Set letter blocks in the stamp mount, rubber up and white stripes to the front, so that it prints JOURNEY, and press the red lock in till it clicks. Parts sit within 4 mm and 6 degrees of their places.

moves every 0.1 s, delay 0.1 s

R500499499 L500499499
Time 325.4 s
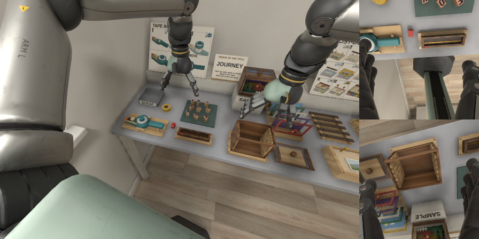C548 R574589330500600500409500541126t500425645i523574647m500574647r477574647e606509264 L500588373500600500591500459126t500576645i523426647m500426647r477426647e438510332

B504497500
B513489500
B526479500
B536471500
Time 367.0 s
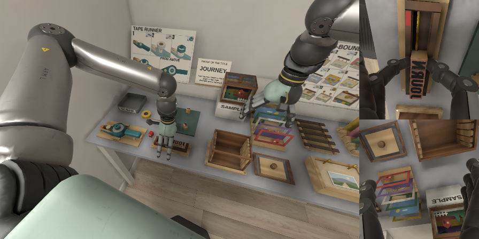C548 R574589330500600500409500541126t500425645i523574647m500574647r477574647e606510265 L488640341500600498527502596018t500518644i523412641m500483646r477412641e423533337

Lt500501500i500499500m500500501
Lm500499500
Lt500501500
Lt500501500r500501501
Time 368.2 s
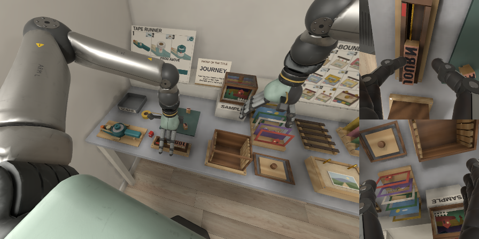C548 R574589330500600500409500541126t500425645i523574647m500574647r477574647e606510265 L493632348500600498513502599037t500528645i523399631m500474646r477400631e426530338

L533500545500473501500i500498498r500498498e542505509
L533503545500473500500t500493498i500499499m500509498r500501501e544509508
L524505532501480500500t500498500i500497497m500500501r500499500
L514505519501488500500t500499500m500501500
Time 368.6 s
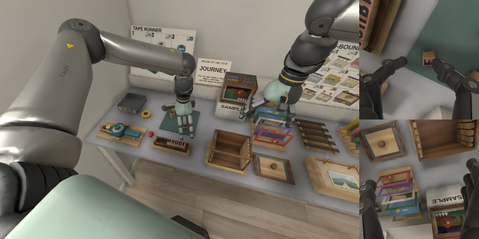C548 R574589330500600500409500541126t500425645i523574647m500574647r477574647e605509264 L506633365500600497476503597029t500525644i523401632m500478645r477398630e442532340

L506503508501494500500t500492498i500499499m500510497r500503502
Lt500500501i500496496m500500501r500501500
Li500496496r500499499
Li500496496m500495502
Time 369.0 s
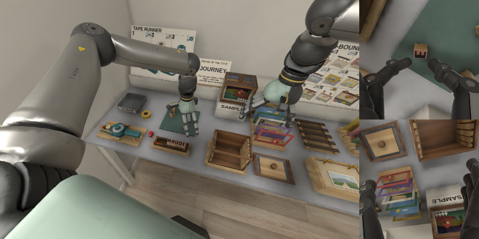C548 R574589330500600500409500541126t500425645i523574647m500574647r477574647e606509264 L508634368500600497471503596026t500523645i523401632m500479646r477399630e445533341

L500500499t500502500
L500505500m500499500
L500512501
L500515501
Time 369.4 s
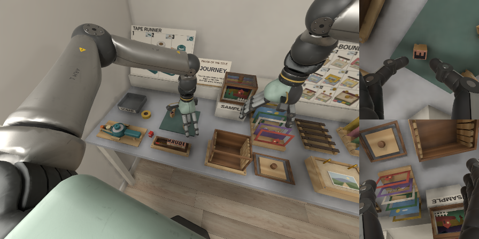C548 R574589330500600500409500541126t500425645i523574647m500574647r477574647e606509264 L508637368500600497471503596030t500525645i523401633m500477647r477397629e445535341

L500515500
L500511499501500499500
L500507498t500499500m500502500
L499503498t500496500m500505500
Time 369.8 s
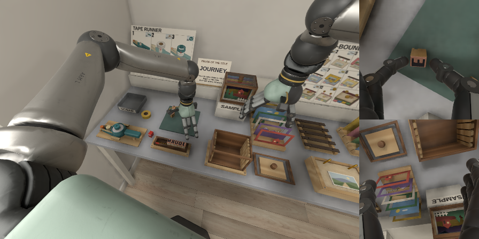C548 R574589330500600500409500541126t500425645i523574647m500574647r477574647e606509264 L508642368501600498471502596030t500525645i523402633m500477647r477397629e445538342

L499501499m500505500
L500500499t500496500m500505500
Lt500496500m500505500
Lt500498500
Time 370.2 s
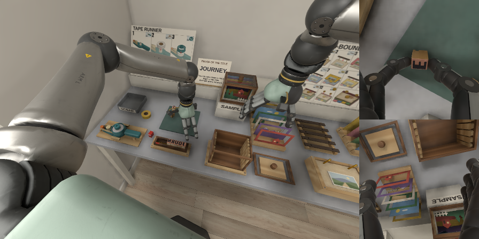C548 R574589330500600500409500541126t500425645i523574647m500574647r477574647e606509264 L508642368501600498471502596021t500521645i523402633m500482647r477397629e445539342

L500498499t500493498i500497497m500512496r500503502
L500493499t500486494i500501500m500523489r500506505
L499486499t500481492i500503503m500529485r500506505
L499477498500501500500i500505504m500526487r500506505
L497473495500502500500t500481492i500504503m500528486r500506505
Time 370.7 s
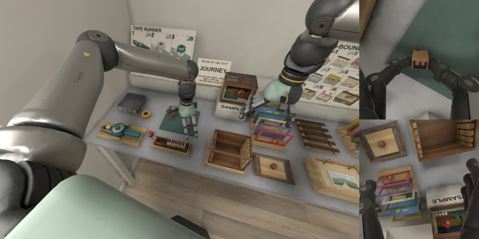C548 R574589330500600500409500541126t500425645i523574647m500574647r477574647e606509264 L508639368501600498472502596018t500520644i523405636m500484646r477402633e444536341

L489476487500507500500t500480492i500504503r500507505e489483496
L480483477500513500500i500504502m500529485r500507504
L470491466500519500500i500503502r500507504
L463497458499524500500r500507504
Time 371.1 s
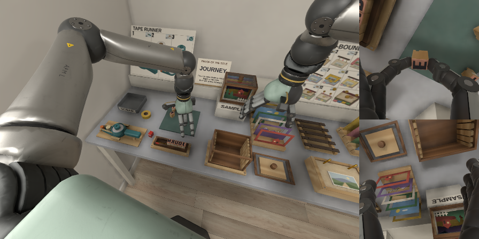C548 R574589330500600500409500541126t500425645i523574647m500574647r477574647e605510264 L502630362501600498485502599018t500519644i523411640m500484646r477411639e433529339

L461499457499526501500t500481492i500504503m500529486r500507504
L466499461500523501500i500503502r500507504
L477499472500516500500i500501501m500528486r500507503e478497492
L486499482499510500500i500499499
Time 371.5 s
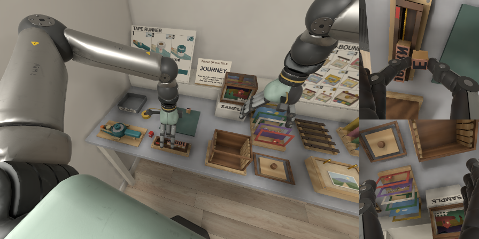C548 R574589330500600500409500541126t500425645i523574647m500574647r477574647e606510265 L486630345500600498520502598018t500519644i523413642m500484646r477418643e419528335

L493499492
hold
Li500502501r500500501
hold
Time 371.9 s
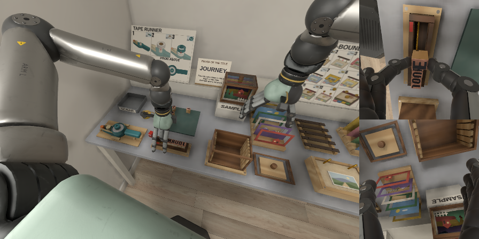C548 R574589330500600500409500541126t500425645i523574647m500574647r477574647e606510264 L484630342500600498526502597018t500519644i523412641m500484646r477422645e417528334

L500500498i500504502
L499506498500501500500
L497511498499502500500
L498512499i500503501
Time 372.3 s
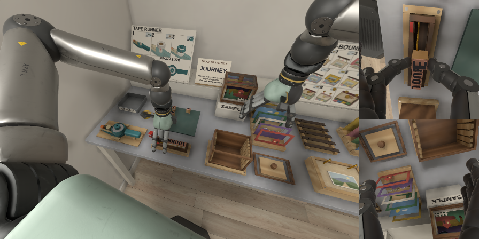C548 R574589330500600500409500541126t500425645i523574647m500574647r477574647e606510265 L483632342499600497527503596018t500519644i523416643m500484646r477422645e417529334

L499512499
L500510498i500504502
L501507498i500504502
L502506498
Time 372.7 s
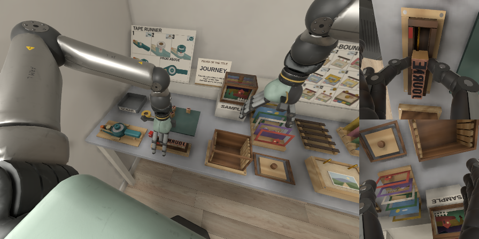C548 R574589330500600500409500541126t500425645i523574647m500574647r477574647e606509264 L483637342499600496528504596018t500519644i523420644m500484646r477422645e418532335

L502506499
L501505499
L501504499
hold
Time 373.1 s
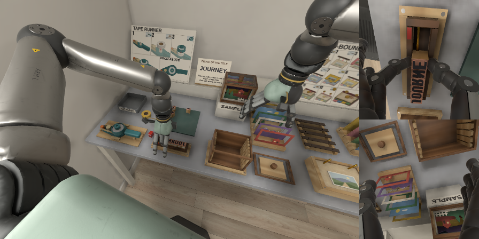C548 R574589330500600500409500541126t500425645i523574647m500574647r477574647e606509264 L483639342499600496527504596018t500519644i523422645m500484646r477422645e419533336

L501500498
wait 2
Lt500486495m500522490
L500501498t500495498m500508497
Lt500501500m500500501
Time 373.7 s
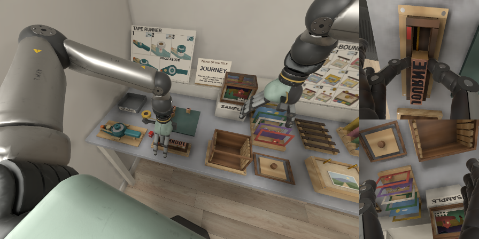C548 R574589330500600500409500541126t500425645i523574647m500574647r477574647e606510265 L484640342500600497527503596018t500519644i523422645m500484646r477422645e419533336

Lm500499500
Lt500501500
Lt500502500m500500499
L500500499t500504500m500498499
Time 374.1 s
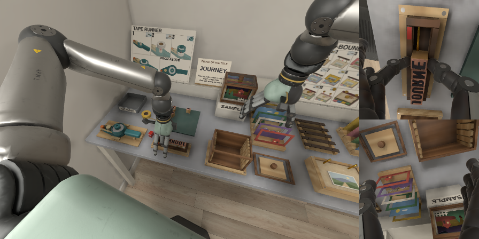C548 R574589330500600500409500541126t500425645i523574647m500574647r477574647e606510265 L484640342500600497527503596021t500520644i523422645m500481647r477422645e419534336

L500497499t500509501i500492496m500493500r500492496
L500492499t500511501i500486492m500491500r500486492
L501486500500501500500t500507501i500483489m500494500r500483489
L503482504500504500500t500502501i500487491m500498500r500484489
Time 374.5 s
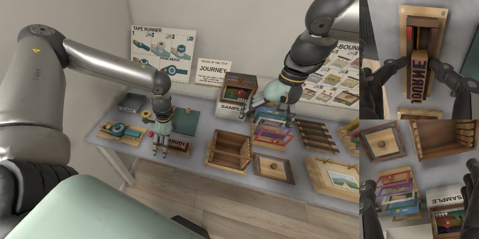C548 R574589330500600500409500541126t500425645i523574647m500574647r477574647e606509264 L483638342500600497528503596035t500528644i523413641m500474647r477413641e418532335

L507481511500510500500i500489492r500488491
L513487523500519501500i500491494e522488504
L519493535499527501500t500499500i500493495m500501500r500496496e533489507
L525498545499534501500t500499500r500498498e542492508
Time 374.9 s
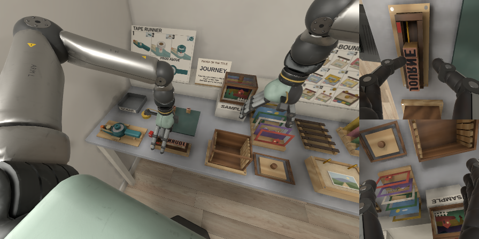C548 R574589330500600500409500541126t500425645i523574647m500574647r477574647e606510265 L488632349498600496547504588037t500528645i523399631m500474646r477399631e426527337

L527499550500539501500t500493499i500501501m500509498r500501501e548497508
L528499551500541501500t500498500i500501500m500501500r500499499e550506508
L528499551500541500500t500496499m500505499r500499500
L527500551500540501500t500500501i500498498m500498501e557513503
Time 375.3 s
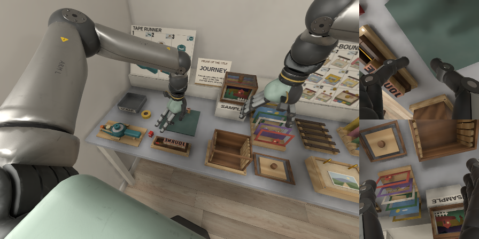C548 R574589330500600500409500541126t500425645i523574647m500574647r477574647e605509264 L499631371495600496587506548029t500525645i523400631m500478646r477398630e446528339

L526500551500540501500t500500501i500498498e560516499
L524502544500536501500t500501500e557522496
L521503539501532500500r500499499e554526493
L514505527501522500500e543525492
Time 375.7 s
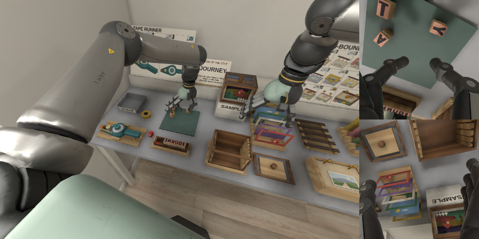C548 R574589330500600500409500541126t500425645i523574647m500574647r477574647e605509264 L510632392493600499600507494031t500525645i523402633m500477646r477399630e470536338

L508505516502513500500i500497498e529523493
L502503507501507500500
L499500501501502500500i500496496
Li500497497
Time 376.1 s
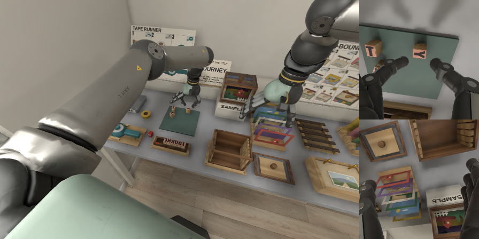C548 R574589330500600500409500541126t500425645i523574647m500574647r477574647e605509264 L514634399493600501597507476031t500525645i523400632m500477646r477399630e477541336

hold
hold
hold
L499500497
L498500497
